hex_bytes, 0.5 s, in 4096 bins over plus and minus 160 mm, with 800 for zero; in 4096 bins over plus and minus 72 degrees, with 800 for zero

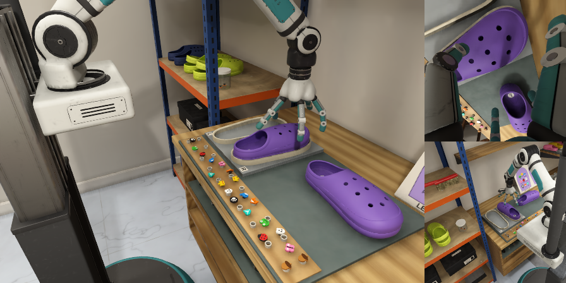R 236 404 805, 0 100 0, 56 0 -83, 147, tips 0 -82 147, 113 -37 129, 47 66 147, -48 65 147, -113 -36 129. Base. Camera 541, -2 49 87, 100 5 0

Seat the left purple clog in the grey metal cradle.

6F5D417EB80B7FD418123800800800800800800800800800800800800800800800800800800
